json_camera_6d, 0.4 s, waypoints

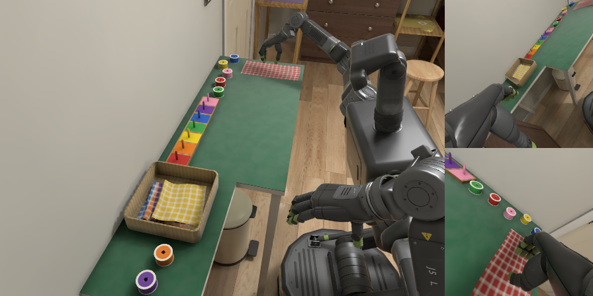R 229 -420 1535, 0 75 66, -96 -17 20, 40, tips 15 19 125, 21 75 125, 4 74 125, -12 75 122, -28 76 109. L 198 148 604, 1 74 67, 81 39 -45, 96, tips 15 12 123, 21 -106 124, 4 -106 125, -13 -107 122, -28 -104 102. Base. Camera 1598, -1 -75 -67
{"right": {"position": [0.229, -0.420, 1.535], "rotation": [-0.266, 0.639, -0.722, -0.964, -0.173, 0.202], "gripper": 0.040, "thumb": [0.015, 0.019, 0.125], "index": [0.021, 0.075, 0.125], "middle": [0.004, 0.074, 0.125], "ring": [-0.012, 0.075, 0.122], "little": [-0.028, 0.076, 0.109]}, "left": {"position": [0.198, 0.148, 0.604], "rotation": [0.593, -0.541, 0.597, 0.806, 0.391, -0.445], "gripper": 0.096, "thumb": [0.015, 0.012, 0.123], "index": [0.021, -0.106, 0.124], "middle": [0.004, -0.106, 0.125], "ring": [-0.013, -0.107, 0.122], "little": [-0.028, -0.104, 0.102]}, "base": [0.000, 0.000, 0.000]}

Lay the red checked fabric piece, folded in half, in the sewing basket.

{"right": {"position": [0.239, -0.406, 1.588], "rotation": [-0.268, 0.644, -0.716, -0.963, -0.175, 0.203], "gripper": 0.040, "thumb": [0.015, 0.019, 0.124], "index": [0.021, 0.075, 0.125], "middle": [0.004, 0.074, 0.125], "ring": [-0.012, 0.075, 0.122], "little": [-0.028, 0.077, 0.109]}, "left": {"position": [0.198, 0.147, 0.604], "rotation": [0.592, -0.543, 0.595, 0.806, 0.391, -0.445], "gripper": 0.096, "thumb": [0.015, 0.012, 0.123], "index": [0.021, -0.106, 0.124], "middle": [0.004, -0.106, 0.125], "ring": [-0.013, -0.107, 0.122], "little": [-0.028, -0.104, 0.102]}, "base": [0.000, 0.000, 0.000]}
